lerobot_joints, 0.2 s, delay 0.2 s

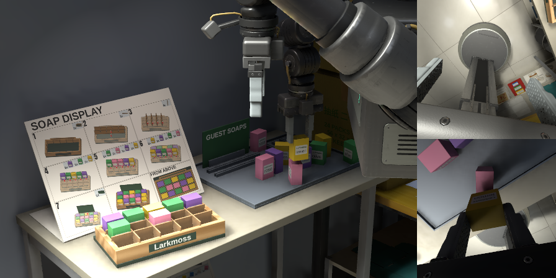R joints 80 95 -105 137 -71 -18 13, 226 -492 147, 0 0 -100, -91 -42 0, 43. L joints 128 9 -86 132 -69 34 -139, 313 51 428, 0 0 -100, 0 -100 0, 110. Torso joints 881. Base. Camera 259 1253 821, 11 -92 -36, -99 -11 -2
{"right_j1.pos": 79.8, "right_j2.pos": 95.4, "right_j3.pos": -105.1, "right_j4.pos": 136.7, "right_j5.pos": -71.4, "right_j6.pos": -17.6, "right_j7.pos": 13.2, "right_grip.pos": 39, "left_j1.pos": 128.1, "left_j2.pos": 9.2, "left_j3.pos": -86.0, "left_j4.pos": 132.0, "left_j5.pos": -69.4, "left_j6.pos": 33.7, "left_j7.pos": -139.5, "left_grip.pos": 100, "t1.pos": 881.2, "forward.pos": 0.0, "left.pos": 0.0, "turn_left.pos": 0.0}

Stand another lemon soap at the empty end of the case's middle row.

{"right_j1.pos": 85.6, "right_j2.pos": 69.0, "right_j3.pos": -107.3, "right_j4.pos": 137.0, "right_j5.pos": -75.9, "right_j6.pos": -16.3, "right_j7.pos": 36.8, "right_grip.pos": 35, "left_j1.pos": 128.0, "left_j2.pos": 9.3, "left_j3.pos": -86.1, "left_j4.pos": 132.1, "left_j5.pos": -69.3, "left_j6.pos": 33.6, "left_j7.pos": -139.5, "left_grip.pos": 100, "t1.pos": 881.5, "forward.pos": -0.1, "left.pos": 0.0, "turn_left.pos": 0.0}
